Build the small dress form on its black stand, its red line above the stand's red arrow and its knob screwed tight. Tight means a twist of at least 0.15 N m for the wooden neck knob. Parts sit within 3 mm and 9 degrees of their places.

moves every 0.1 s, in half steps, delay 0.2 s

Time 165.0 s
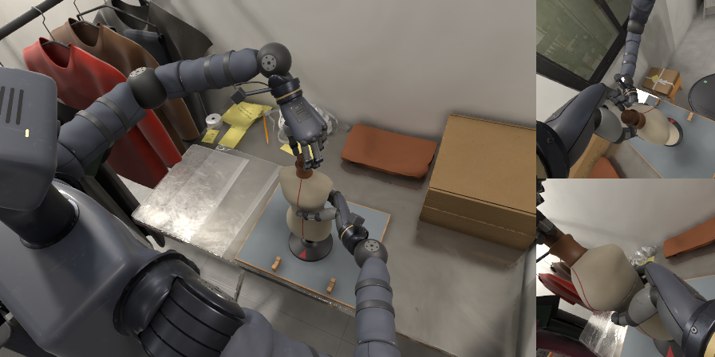C550 R500697393411517542542499591070t515504624i521589625m504588625r487587621l472606601e520676274 L500657394500600499445500583036t515478624i524427626m506428625r490460565l479461559e412621427

L498498499502420501500
L498498499500410500500
L499500497500410500500
L499500497500412500500e492460499
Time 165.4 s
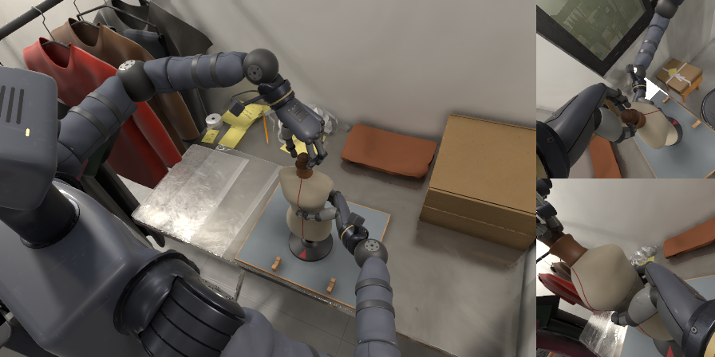C550 R500697393411517542542499591070t515504624i521589625m504588625r487587621l472606601e520676274 L500656394499600500414499551035t515478624i524428626m506428625r490460566l478461560e404614431

L501500498500412500500e508478494
L502498501499432497500
hold
L500500500500492500500
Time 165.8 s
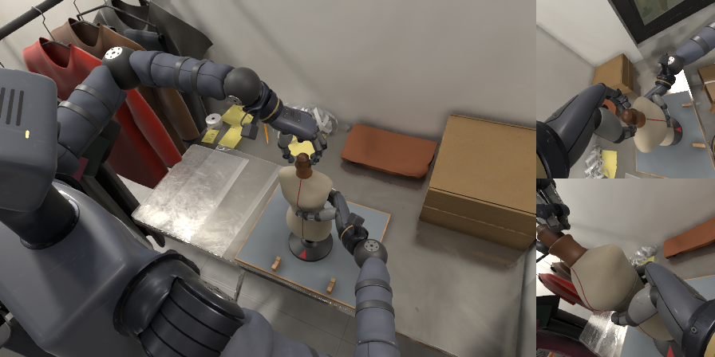C550 R500697393411517542542499591070t514504624i521589625m504588625r487587621l472606601e520676274 L499656394499600500400499490035t515478624i524428626m506428625r490460566l478461560e404609430

L498500499
hold
hold
hold
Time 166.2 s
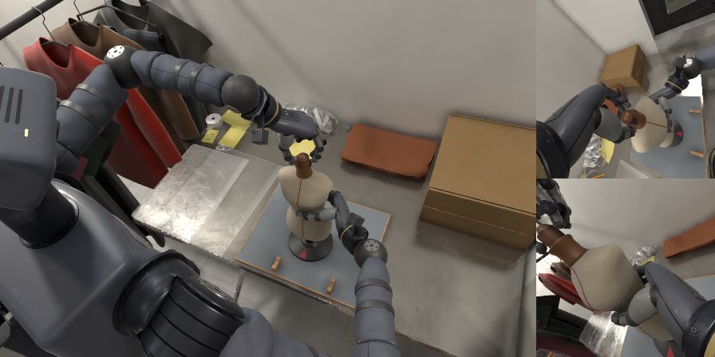C550 R500697393411517542542499591070t515504624i521589625m504588625r487587621l472606601e520676274 L500656394500600500402500483035t515478624i524428626m506428625r490460566l478461560e405608430

hold
Lt500496500i500506500m500505500
hold
Lt500496500i500506500m500505500
Rt501519499 Lt500496500i500506500m500506500
Lt500496500i500502500m500505500
